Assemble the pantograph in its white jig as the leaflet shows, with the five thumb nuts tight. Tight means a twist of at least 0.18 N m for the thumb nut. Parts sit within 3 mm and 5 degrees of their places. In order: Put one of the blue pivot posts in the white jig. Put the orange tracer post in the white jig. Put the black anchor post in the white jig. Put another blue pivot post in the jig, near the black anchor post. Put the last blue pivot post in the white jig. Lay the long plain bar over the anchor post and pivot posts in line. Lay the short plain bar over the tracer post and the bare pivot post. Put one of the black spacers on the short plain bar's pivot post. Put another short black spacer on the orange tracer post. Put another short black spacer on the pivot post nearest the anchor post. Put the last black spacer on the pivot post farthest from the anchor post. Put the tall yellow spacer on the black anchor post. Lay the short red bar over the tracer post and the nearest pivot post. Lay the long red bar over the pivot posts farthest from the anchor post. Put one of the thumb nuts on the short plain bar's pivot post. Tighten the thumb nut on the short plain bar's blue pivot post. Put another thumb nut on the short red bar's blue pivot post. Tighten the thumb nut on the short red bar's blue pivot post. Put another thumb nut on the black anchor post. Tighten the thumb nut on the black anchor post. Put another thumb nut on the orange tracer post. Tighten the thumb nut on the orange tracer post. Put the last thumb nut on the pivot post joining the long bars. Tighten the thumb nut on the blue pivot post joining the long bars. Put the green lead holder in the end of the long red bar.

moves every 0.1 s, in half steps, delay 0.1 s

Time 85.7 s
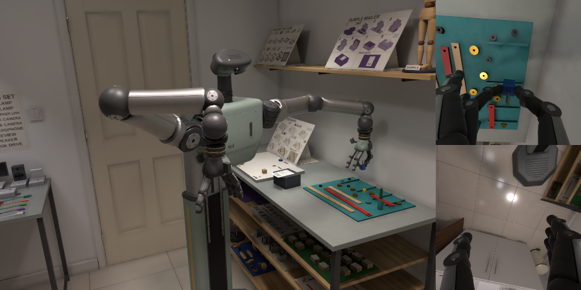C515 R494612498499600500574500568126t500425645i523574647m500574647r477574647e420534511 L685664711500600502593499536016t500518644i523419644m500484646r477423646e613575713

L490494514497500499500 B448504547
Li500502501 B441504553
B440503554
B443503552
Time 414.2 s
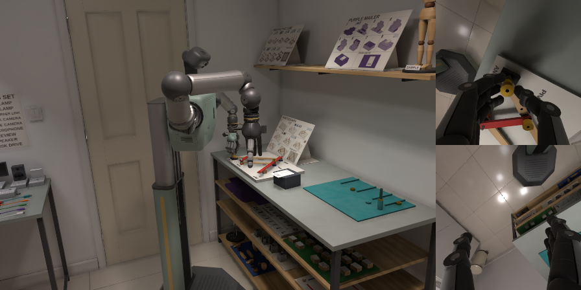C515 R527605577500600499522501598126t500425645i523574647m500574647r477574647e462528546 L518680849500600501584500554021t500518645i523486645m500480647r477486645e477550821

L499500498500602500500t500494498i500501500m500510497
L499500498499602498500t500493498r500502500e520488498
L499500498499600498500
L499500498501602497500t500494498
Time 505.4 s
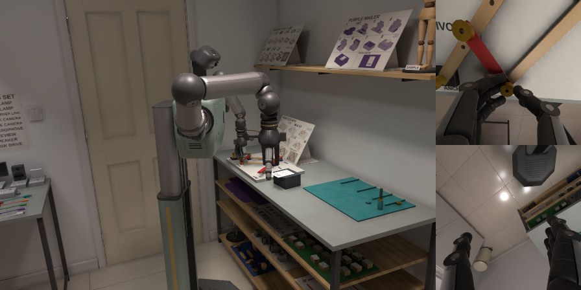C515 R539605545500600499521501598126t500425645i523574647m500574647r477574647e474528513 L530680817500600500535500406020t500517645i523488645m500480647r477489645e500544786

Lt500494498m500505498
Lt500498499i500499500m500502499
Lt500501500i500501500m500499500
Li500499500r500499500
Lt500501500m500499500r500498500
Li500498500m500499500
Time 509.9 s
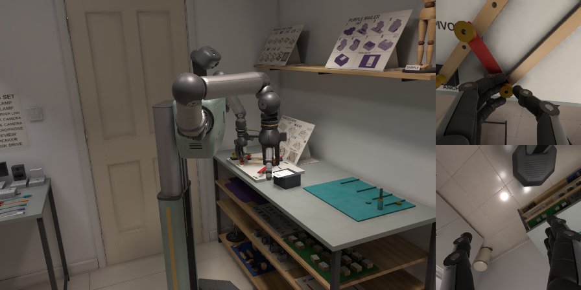C515 R540605545500600499521501598126t500425645i523574647m500574647r477574647e474528513 L531680817500600501537501407019t500516645i523487645m500479647r477490645e500544786

L492498501t500495498r500497501
Lt500496498m500506498r500498500
Lt500498500i500501500m500502500r500500499
Lt500499500i500501500m500499500r500501500
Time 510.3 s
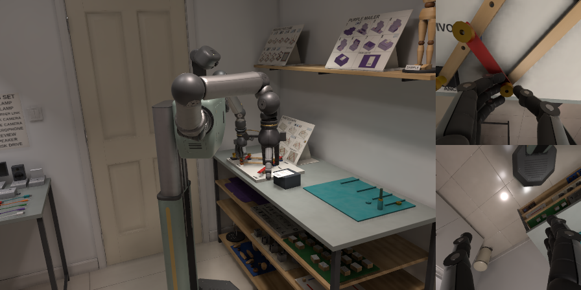C515 R540605545500600499521501598126t500425645i523574647m500574647r477574647e474528513 L531680817500600500535500407021t500518645i523485645m500480647r477487645e500544786

Lt500501500i500501500
Li500499500m500499500r500499500
Lt500501499i500498500m500499500
Lt500502499i500496500m500496500r500496500
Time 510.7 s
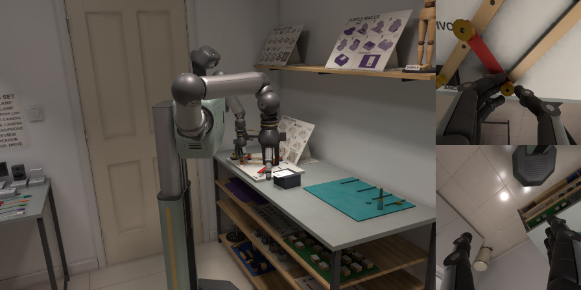C515 R540605545500600499521501598126t500425645i523574647m500574647r477574647e474528513 L530680817500600501536501407024t500519645i523486645m500478647r477488645e500544786

Lt500507500i500492501m500494500r500491501
Lt500508499m500496499r500490501
Lt500505500i500494501m500499499r500492501
Lt500502500m500502500
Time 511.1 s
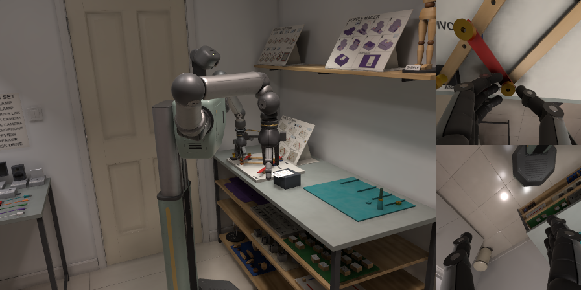C515 R540605545500600499521501598126t500425645i523574647m500574647r477574647e474528513 L530680817500600501536501407034t500525645i523479646m500474647r477480646e500544786

Lm500502500
hold
hold
L497480499t500503500i500495500m500497499r500495500
L497462499
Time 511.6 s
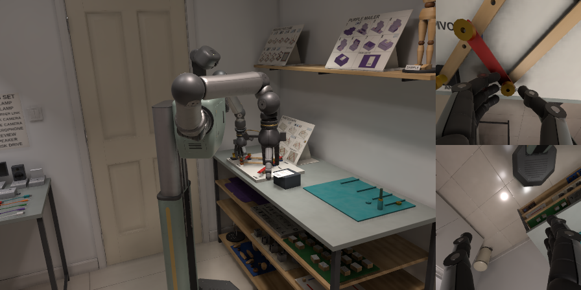C515 R540605545500600499521501598126t500425645i523574647m500574647r477574647e474528513 L530680817500600500536501407033t500526645i523477646m500476647r477477646e499543786

L497452499t500503500m500497500e482470489
L499452496t500502500e482472489
L497468499
Lm500499500
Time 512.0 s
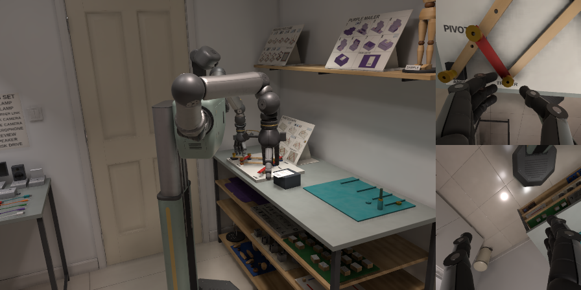C515 R539605545500600499521501598126t500425645i523574647m500574647r477574647e474528513 L530671817500600501536501407039t500529645i523472646m500473647r477472646e496537784

hold
hold
hold
hold
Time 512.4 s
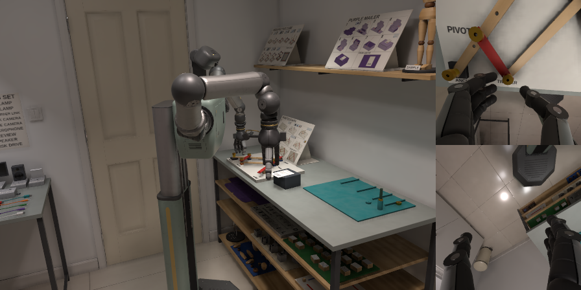C515 R540605545500600499521501598126t500425645i523574647m500574647r477574647e474528513 L530670817500600501536501407040t500529645i523472646m500472647r477472646e496537784

B502499498
B508496490
B518491480
B528486469
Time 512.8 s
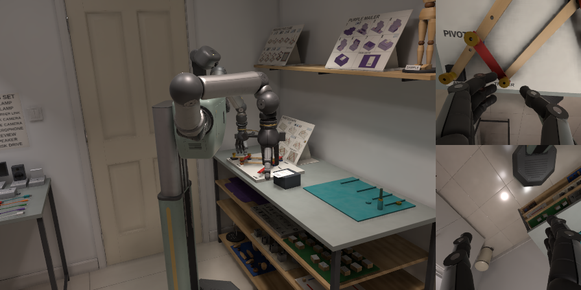C515 R538604541500600499524501597126t500425645i523574647m500574647r477574647e473528510 L537671813500600500533500406040t500529645i523472646m500472647r477472646e503537780

B536481459
B543476450
B549473445
B554470438
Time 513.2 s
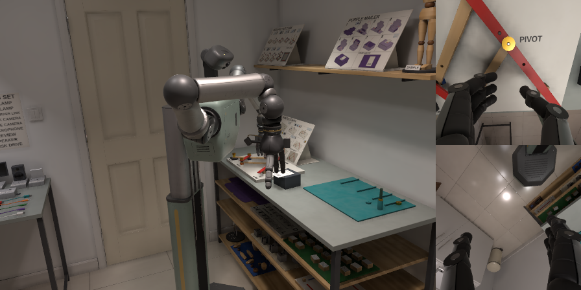C515 R538605517500600499538501593126t500425645i523574647m500574647r477574647e468528496 L576670787500600500519500402040t500529645i523472646m500472647r477472646e537537760

B556468434
B558466432
B559466432
B558467432
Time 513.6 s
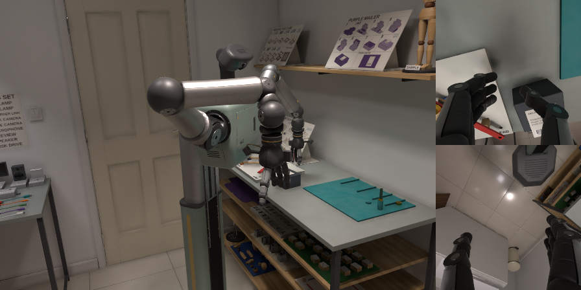C515 R531605485500600499555501583126t500425645i523574647m500574647r477574647e458528479 L622671742500600500499500400040t500529645i523472646m500472647r477472646e578537723

B555469435
B550471441
B546474447
B539479455
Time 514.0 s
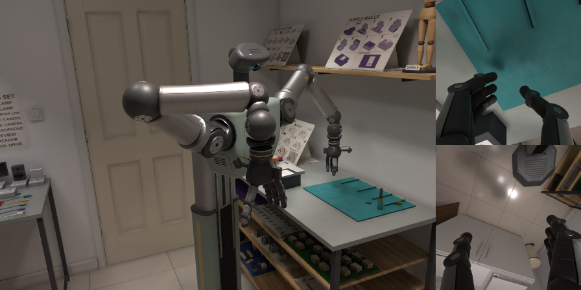C515 R520605460499600500568501573126t500425645i523574647m500574647r477574647e449528468 L652670699500600501483501401040t500529645i523472646m500472647r477472646e602537692

B531483464
B523488474
B514493484
hold
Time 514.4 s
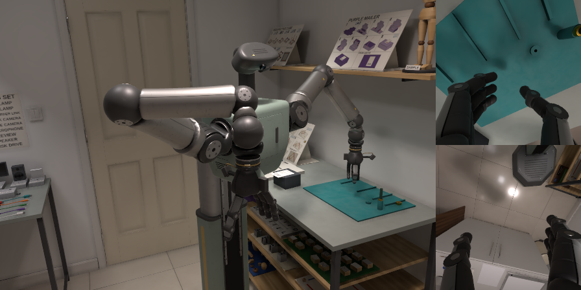C515 R511605445500600500575500566126t500425645i523574647m500574647r477574647e439528460 L667670669500600501473501404040t500529645i523472646m500472647r477472646e620537663

hold
hold
hold
hold
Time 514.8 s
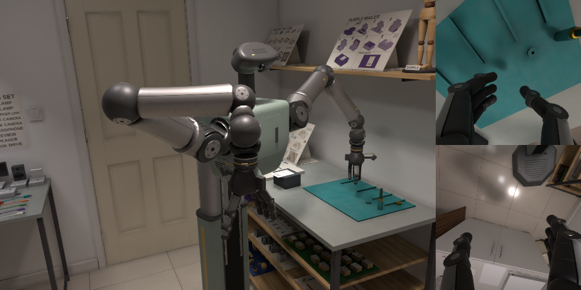C515 R511605447500600499575501566126t500425645i523574647m500574647r477574647e439528460 L666670671500600500473500404040t500529645i523472646m500472647r477472646e620537663

hold
hold
hold
hold
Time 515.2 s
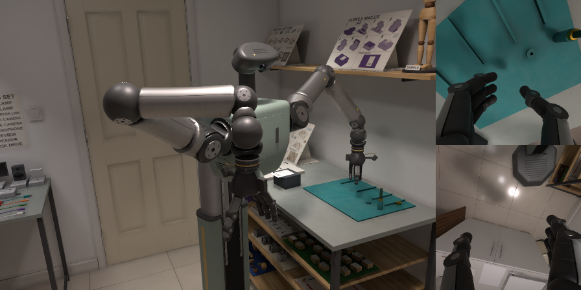C515 R511605446499600500575501566126t500425645i523574647m500574647r477574647e440528460 L667670670500600501473501404040t500529645i523472646m500472647r477472646e620537663

hold
hold
R497506499e502506499 Le497502499
R497516499e502516499 L497496499e493504498
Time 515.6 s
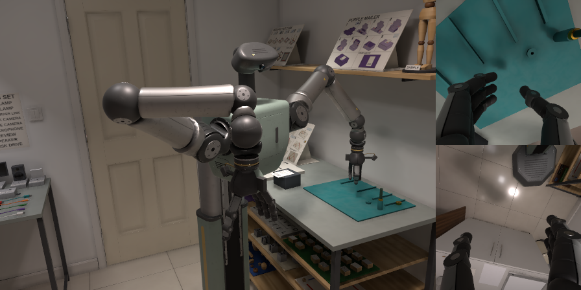C515 R511605446499600500575501566126t500425645i523574647m500574647r477574647e440528460 L667670670500600500473501404040t500529645i523472646m500472647r477472646e620537663

R496526501e500526500 Le489506497
R496530501e500530500 Le486508496
R496532501e500534500 Le486510496
R498532501e502534499 L498498501e486512496
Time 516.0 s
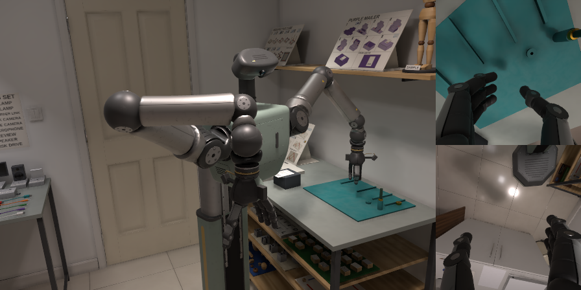C515 R511612446499600500575501566126t500425645i523574647m500574647r477574647e440535460 L667670670500600501473501404040t500529645i523472646m500472647r477472646e617539663

R497528499e500530500 L499498503e488512496
R497524499e500524500 Le491510497
R496516501e500516500 L498500501
hold
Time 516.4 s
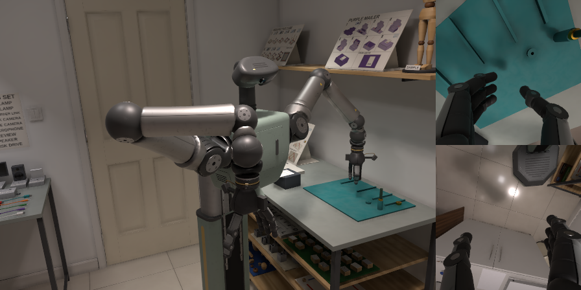C515 R511617446499600500575501566126t500425645i523574647m500574647r477574647e440540460 L667670670500600501473501404040t500529645i523472646m500472647r477472646e615541662

hold
hold
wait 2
L501498497500488500500t500502500i500498500m500498500r500498500
L505498496503474501500t500506500i500494500m500494500r500494500
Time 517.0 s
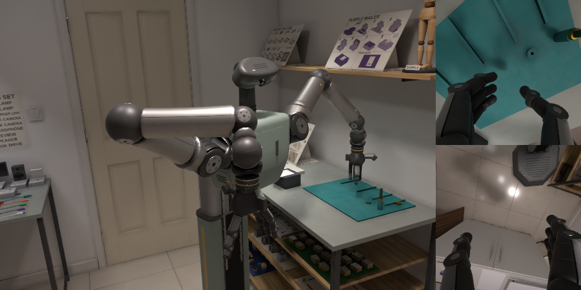C515 R511617446499600500575501566126t500425645i523574647m500574647r477574647e440540460 L667670670500600501474501404040t500529645i523472646m500472647r477472646e615541662

L509498495503468501500t500509500i500491500m500491500r500491500
L511500494501464502500t500512500i500489500m500489500r500489500
L513500494501462502500t500513500i500488500m500488500r500488500
L510498492501464502500t500511500i500490500m500490500r500489500
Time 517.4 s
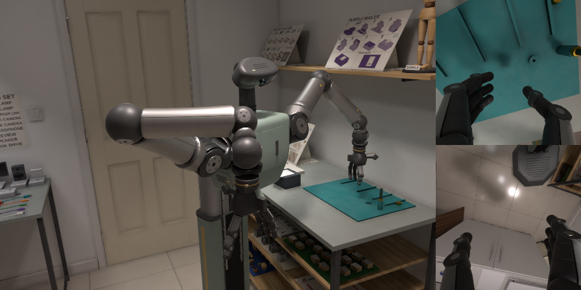C515 R511617446499600500575501566126t500425645i523574647m500574647r477574647e440540460 L669671669499600501499501400058t500538645i523463646m500463647r477463646e616544663

L510498492503464501500i500493500
L510498492503464501500r500496500
L511498494501464502500
L511498494501464502500
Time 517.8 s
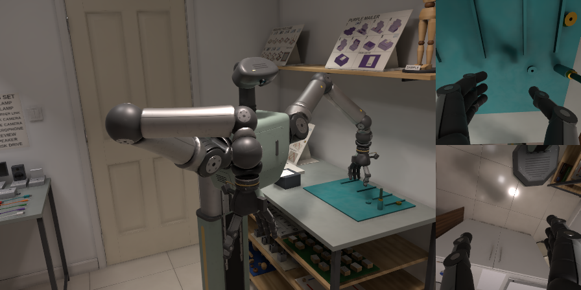C515 R511617446499600500575501566126t500425645i523574647m500574647r477574647e440540460 L672670667497600502526503403074t500547645i523455647m500455647r477454646e618546663

L511500494501462504500t500501500
L509500495501464504500e506522506
L511498494501464502500
L510498492499464503500
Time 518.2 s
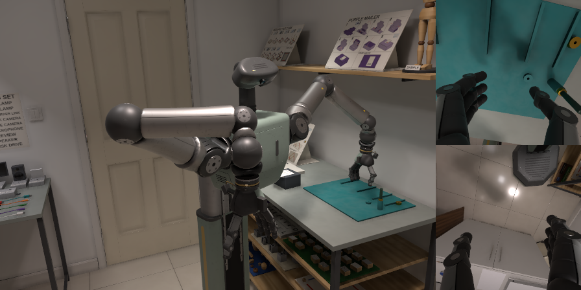C515 R511617446499600500575501566126t500425645i523574647m500574647r477574647e440540460 L674671666495600501549504413075t500547645i523454646m500455647r477454646e619549664

L511498494499464503500
L511498494501464502500
L508498493501464502500
L511498494499462503500
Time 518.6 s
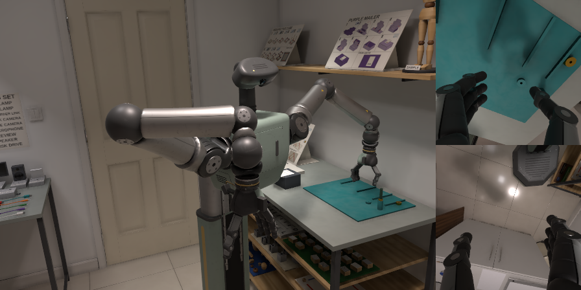C515 R511617446499600500575501566126t500425645i523574647m500574647r477574647e440540460 L677671664493600499573504432075t500547645i523454646m500455647r477454646e621553665

L509498495499464503500
L509498495499464503500
L511498494499464503500
L511498494498464501500
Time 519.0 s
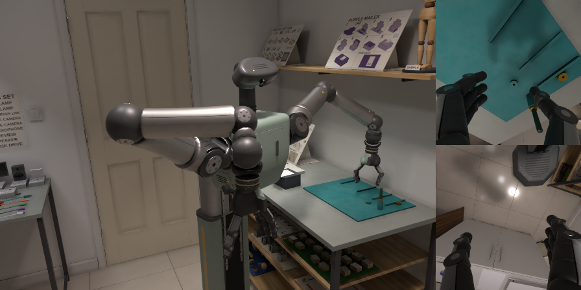C515 R511617446499600500575501566126t500425645i523574647m500574647r477574647e440540460 L680671663492600496589505455075t500547645i523454646m500455647r477454646e622557665

L508500493499464503500
L509498495499464503500
L511498494498464501500
L509498495498464501500
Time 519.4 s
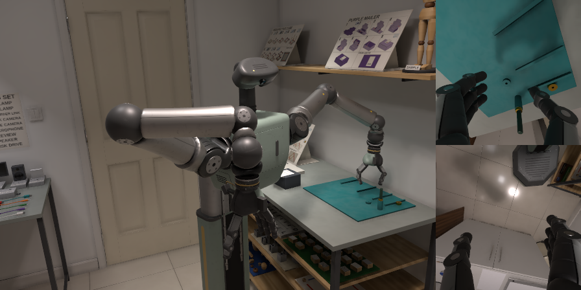C515 R511617446499600500575501566126t500425645i523574647m500574647r477574647e440541460 L682671662492599493597506477075t500547645i523454646m500455647r477454646e623559665

L508498493499464503500
L510498492499464503500
L511498494498464501500
L509498495498464501500
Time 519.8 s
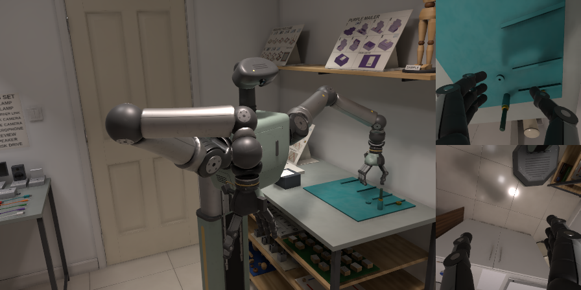C515 R511617446499600500575501566126t500425645i523574647m500574647r477574647e440541460 L685671660494599489599507508075t500547645i523454646m500455647r477454646e623562666

L508500493498462501500
L508500493498462501500
L509498495497464499500e493516511
L511498494497464499500
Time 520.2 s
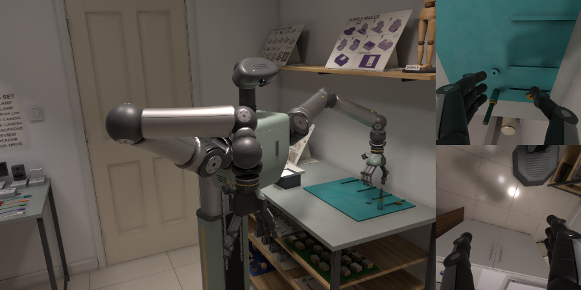C515 R511617446499600500575501566126t500425645i523574647m500574647r477574647e440540460 L688671659497599486593508535075t500547645i523454646m500455647r477454646e622565668

L511498494496464501500
L509498495496464501500
L508498493497464499500
L508498493497464499500
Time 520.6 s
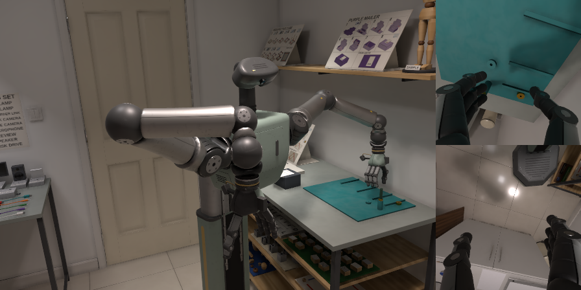C515 R511617446499600500575501566126t500425645i523574647m500574647r477574647e440540460 L690672657500599484582509556075t500547645i523454646m500455647r477454646e622567669

L509498495497464499500
L509498495497462499500
L508498493497464499500
L508500493497464499500
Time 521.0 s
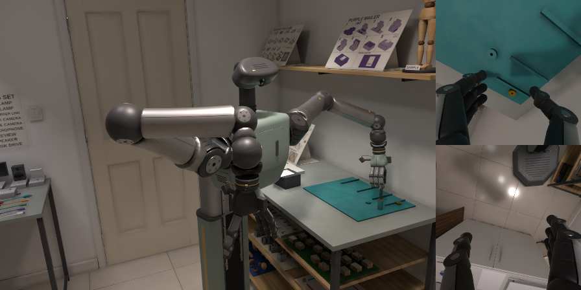C515 R511617446499600500575501566126t500425645i523574647m500574647r477574647e440540460 L693672656506598483561510579075t500547645i523454646m500455647r477454646e620568670

L510500492497464499500
L508498493497464499500
L508498493497462499500
L509498495497462499500
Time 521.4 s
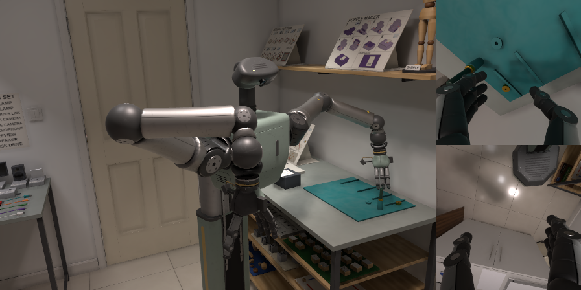C515 R511617446499600500575501566126t500425645i523574647m500574647r477574647e440540460 L696672654512598484537511592075t500547645i523454646m500455647r477454646e618570672

L510498492497464499500
L508500493499466498500
L505500496499480498500
hold
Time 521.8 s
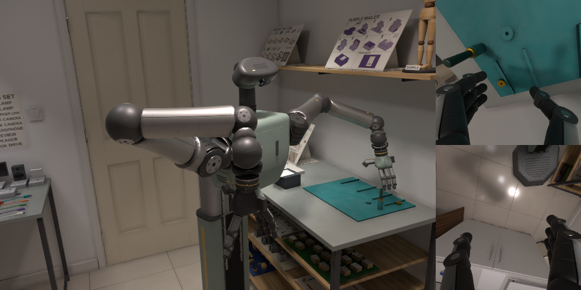C515 R511617446499600500575501566126t500425645i523574647m500574647r477574647e440540460 L698672653517598486512512599075t500547645i523454646m500455647r477454646e618571672

hold
hold
L501498497499484498500
L506498494499468498500e494512506
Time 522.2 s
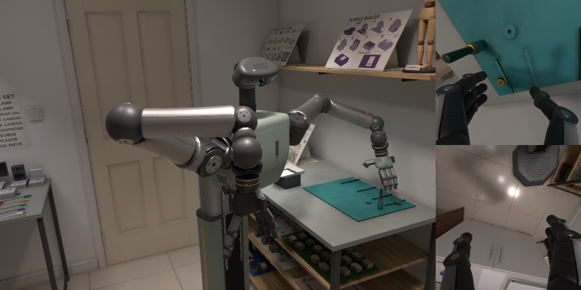C515 R511617446499600500575501566126t500425645i523574647m500574647r477574647e440540460 L699672653517597486510512599075t500547645i523454646m500455647r477454646e618571672

L508498493499464498500
L508500493499464498500
L510500492499462496500
L510500491499464496500
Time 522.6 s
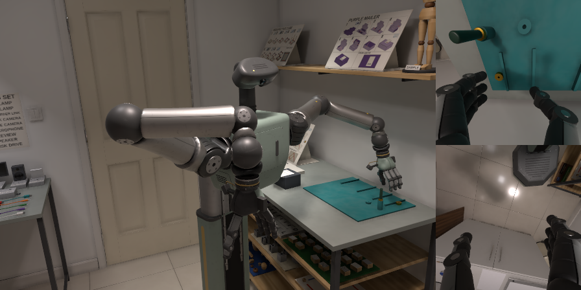C515 R511617446499600500575501566126t500425645i523574647m500574647r477574647e440540460 L701673652522597491483513598075t500547645i523454646m500455647r477454646e618573673

L508500493499464496500
L510498492499464498500
L510498492499464498500
L510500492499464496500
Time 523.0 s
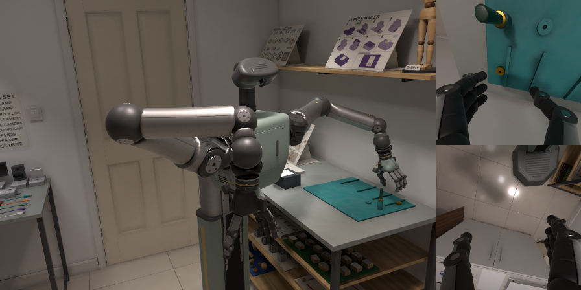C515 R511617446499600500575501566126t500425645i523574647m500574647r477574647e440540460 L704673650526596498454514588075t500547645i523454646m500455647r477454646e619575672

L508502493501464496500
L508500491501464497500
L510500492499464498500
L510500492501462497500
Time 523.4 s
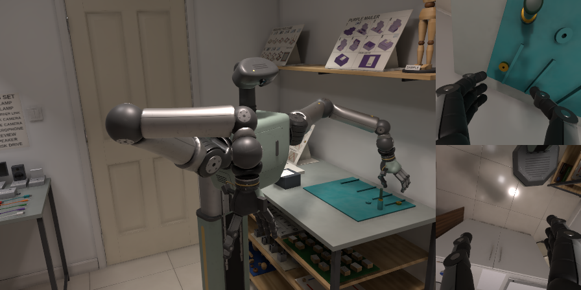C515 R511617446499600500575501566126t500425645i523574647m500574647r477574647e440540460 L707674648528596505432516572075t500547645i523454646m500455647r477454646e623577670

L510500492501464497500
L510502492501464497500
L510502492501464497500
L510502491501464497500
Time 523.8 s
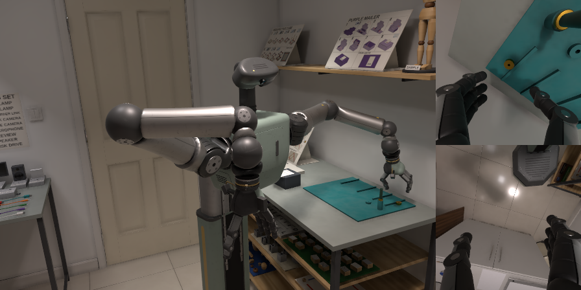C515 R511617446499600500575501566126t500425645i523574647m500574647r477574647e440541460 L709675647527595514416517551075t500547645i523454646m500455647r477454646e628579666

L510502492501462497500
L510502492501464497500
L510502492503464497500
L510504492503464497500
